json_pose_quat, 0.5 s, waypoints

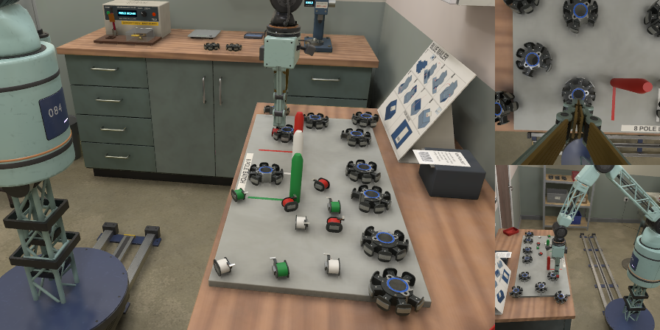R 759 106 921, 1 0 -100, -11 -99 0, 0. Base. Camera 807 -1071 1384, -10 88 -46, 99 12 1
{"arm": {"position": [0.759, 0.106, 0.921], "rotation": [0.000, 0.999, -0.054, 0.003], "gripper": 0.000}, "base": [0.000, 0.000, 0.000]}

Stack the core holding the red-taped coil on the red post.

{"arm": {"position": [0.785, 0.103, 0.922], "rotation": [0.000, 0.999, -0.054, 0.001], "gripper": 0.080}}
